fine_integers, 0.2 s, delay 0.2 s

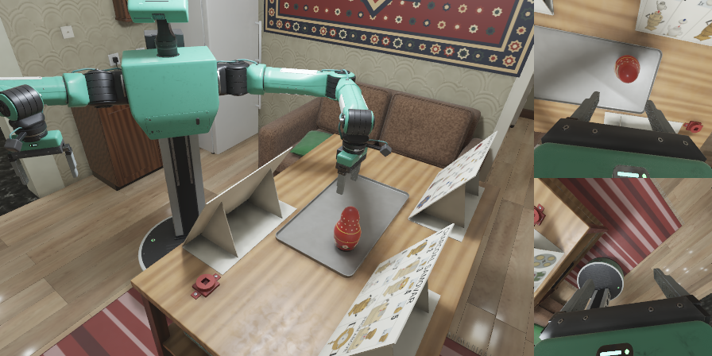R 474 -369 334, 0 0 -100, 0 -100 0, 110. L 624 466 247, 0 0 -100, 56 -83 0, 84. Base. Camera 1390 -51 860, -79 26 -56, 30 95 2
47428,-36876,33386,-31403,-3,40,11000,62351,46574,24693,-29983,-9251,-28,8442,0,0,0

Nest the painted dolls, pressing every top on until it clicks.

47442,-36849,33392,-31404,-3,20,11000,59290,45384,26684,-29986,-9257,67,8441,0,-3,0
